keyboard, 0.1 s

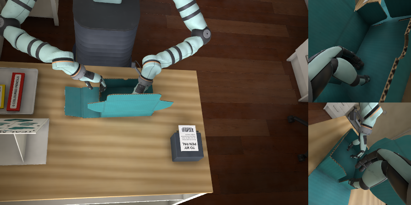R -27 1112 566, 16 98 -15, 98 -16 -5, 28, tips 13 19 104, 18 59 106, 4 59 105. L 145 1206 565, -1 100 -2, 36 3 93, 25, tips 12 -21 105, 18 -58 105, 3 -58 105. Base. Camera 1221, 18 89 42, 98 -19 0

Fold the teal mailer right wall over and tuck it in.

R> a8 s3 e2 l1 x1
